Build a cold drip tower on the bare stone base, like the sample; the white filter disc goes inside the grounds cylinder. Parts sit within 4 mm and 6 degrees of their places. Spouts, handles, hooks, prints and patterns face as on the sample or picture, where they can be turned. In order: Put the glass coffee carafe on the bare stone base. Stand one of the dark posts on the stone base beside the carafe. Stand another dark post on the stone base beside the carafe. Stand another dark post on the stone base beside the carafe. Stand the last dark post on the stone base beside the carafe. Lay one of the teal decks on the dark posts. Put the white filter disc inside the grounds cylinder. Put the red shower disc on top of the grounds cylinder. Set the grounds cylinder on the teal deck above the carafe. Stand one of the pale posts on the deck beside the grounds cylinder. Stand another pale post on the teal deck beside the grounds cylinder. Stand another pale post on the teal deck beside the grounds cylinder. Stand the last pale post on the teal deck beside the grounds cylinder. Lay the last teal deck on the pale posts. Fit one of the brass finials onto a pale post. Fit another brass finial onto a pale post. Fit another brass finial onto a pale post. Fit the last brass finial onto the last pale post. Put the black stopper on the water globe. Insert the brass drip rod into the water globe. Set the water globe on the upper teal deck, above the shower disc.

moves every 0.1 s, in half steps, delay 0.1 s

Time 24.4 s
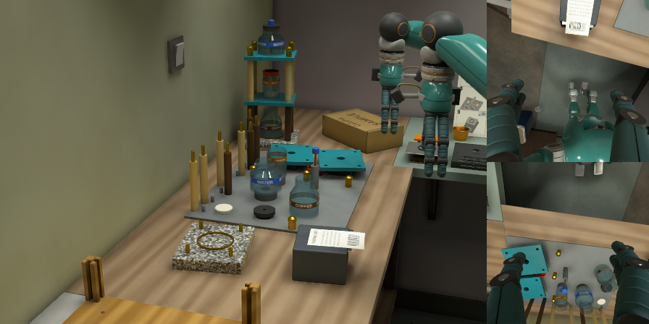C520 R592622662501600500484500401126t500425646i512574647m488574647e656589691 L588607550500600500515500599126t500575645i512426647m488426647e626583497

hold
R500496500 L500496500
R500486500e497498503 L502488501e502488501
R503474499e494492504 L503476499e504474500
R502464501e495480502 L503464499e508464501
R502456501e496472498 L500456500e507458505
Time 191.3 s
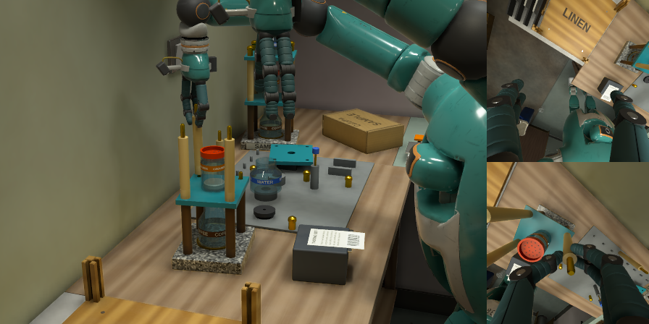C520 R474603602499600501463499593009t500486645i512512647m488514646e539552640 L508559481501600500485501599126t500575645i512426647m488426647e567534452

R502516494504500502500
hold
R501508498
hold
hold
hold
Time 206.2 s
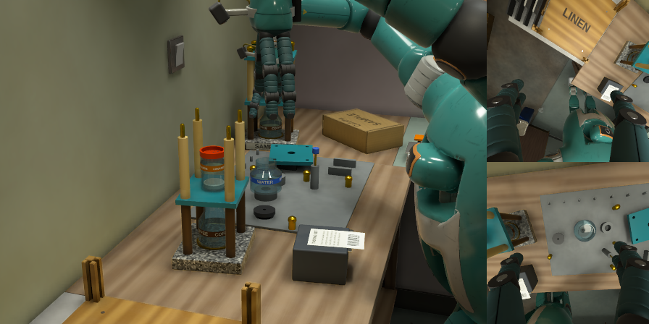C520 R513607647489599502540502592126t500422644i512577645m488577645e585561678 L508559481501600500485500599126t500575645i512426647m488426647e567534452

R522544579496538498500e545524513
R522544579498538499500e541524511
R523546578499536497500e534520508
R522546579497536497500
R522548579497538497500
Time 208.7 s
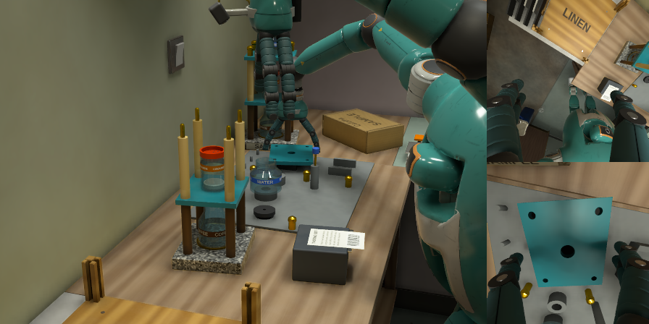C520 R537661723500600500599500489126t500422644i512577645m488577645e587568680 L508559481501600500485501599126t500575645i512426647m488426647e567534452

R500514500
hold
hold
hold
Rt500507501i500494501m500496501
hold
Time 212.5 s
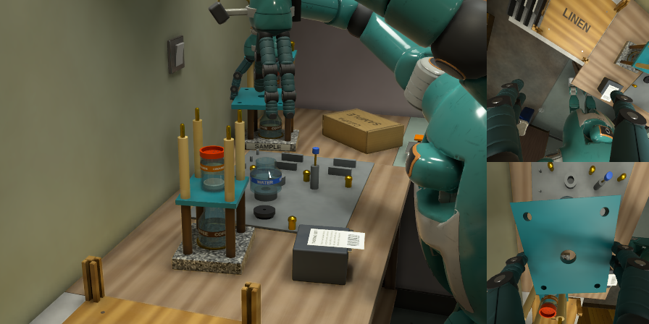C520 R511597638499600500599501484122t500431646i512569647m488570647e574558673 L508559481501600499485501599126t500575645i512426647m488426647e567534452

R472454405i500467504
R472460405500502500500
R472462403
R471468400499502502500e444472434
R471476400
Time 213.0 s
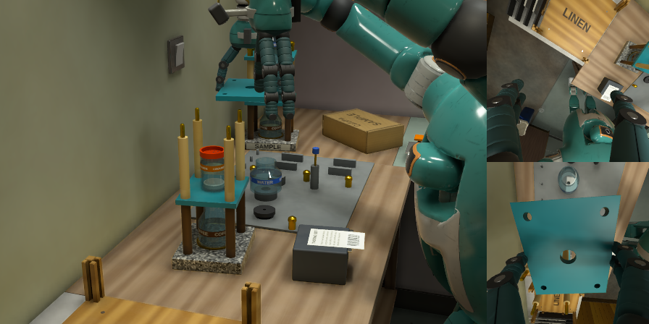C520 R503586613500600500598500482122t500431646i512569647m488570647e555552660 L508559481501600499485501599126t500575645i512426647m488426647e567534452

R475492411500502500500
R480508426
R486522452
R492528477
R496520494
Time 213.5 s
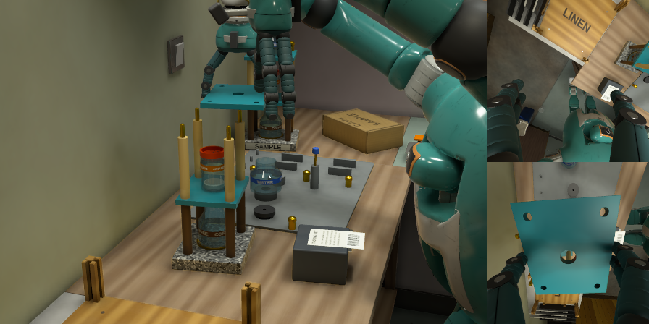C520 R497586591500600501598500481122t500431646i512569647m488570647e544549645 L508559481501600500485501599126t500575645i512426647m488426647e567534452

hold
hold
hold
R489500495497500501500
R475500491
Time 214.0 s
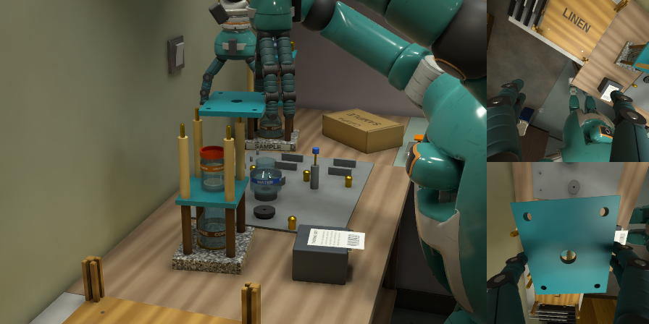C520 R496589590500600500598500481122t500431646i512569647m488570647e543550645 L508559481501600500485501599126t500575645i512426647m488426647e567534452

R464500487
R459502484
R458504482499500502500
R463506486
R475510491499502502500
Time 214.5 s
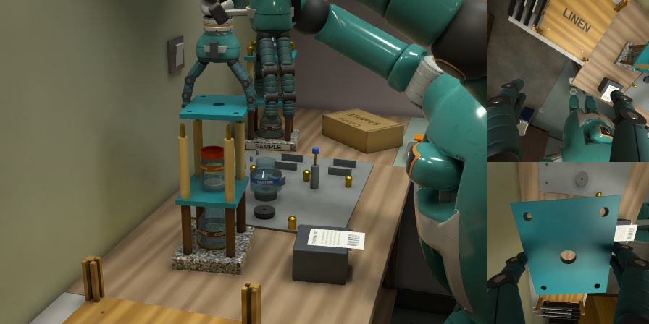C520 R486590586499600499598501481122t500431646i512569647m488570647e538551638 L508559481501600500485501599126t500575645i512426647m488426647e567534452

R487512494499502502500
R496508498499500502500
R500502500t500538502i500466504
hold
hold
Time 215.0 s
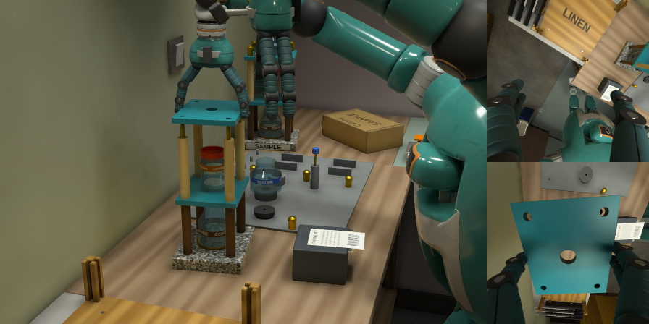C520 R483592586498600498598501480122t500430646i512569647m488569647e537552636 L508559481501600500485501599126t500575645i512426647m488426647e567534452

R500504500
R500510500
R500512500
R500510500
R500506500
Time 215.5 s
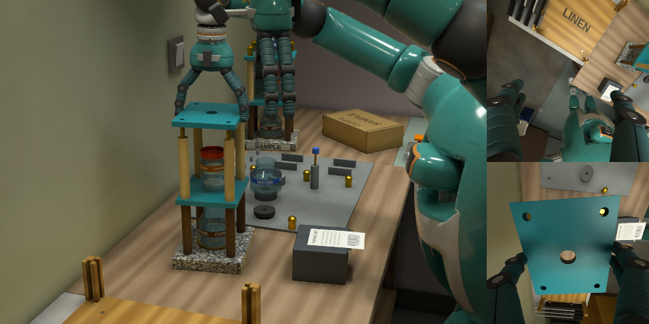C520 R483594585498600498598501480122t500430646i512569647m488569647e537552637 L508559481501600500485501599126t500575645i512426647m488426647e567534452

hold
hold
R500512500
R500524500
R500528500e501506507
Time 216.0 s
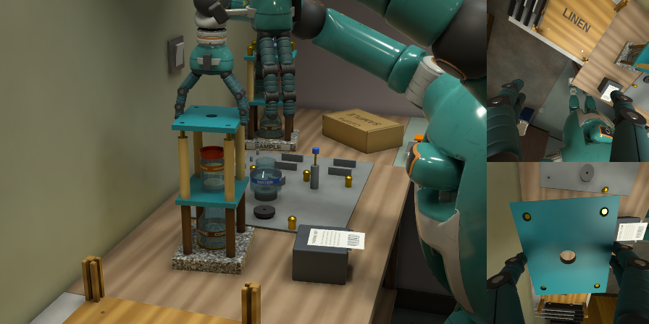C520 R483596585498600498598501480122t500430646i512569647m488569647e537553637 L508559481501600500485501599126t500575645i512426647m488426647e567534452

R500522500e502502505
R500512500
hold
R500504500
hold
hold
